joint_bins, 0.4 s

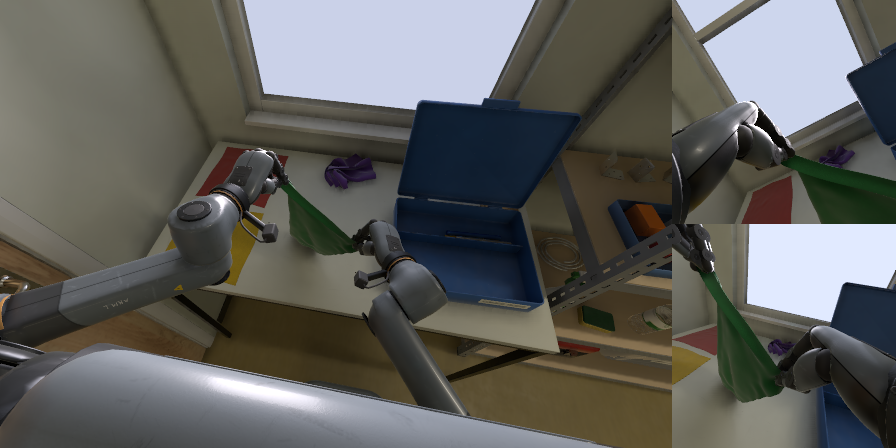R joints -15 13 -43 117 -19 -38 55, 455 21 990, 26 51 -82, 95 -1 30, 0, tips 15 41 124, 24 49 124, 6 51 125, -13 48 121. L joints -8 69 -33 135 -30 -44 98, 499 190 1124, 57 -19 -80, -81 -4 -58, 0, tips 12 -46 122, 23 -42 122, 6 -56 127, -13 -48 121. Torso joints 815. Base. Head 10 56. Camera 120 12 1557, 55 10 -83, 17 -99 0

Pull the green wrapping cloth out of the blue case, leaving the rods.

141 125 129 137 113 103 122 0 128 128 128 128 128 128 128 128 128 128 128 128 143 131 124 125 145 126 120 0 128 128 128 128 128 128 128 128 128 128 128 128 127 128 128 128 128 128
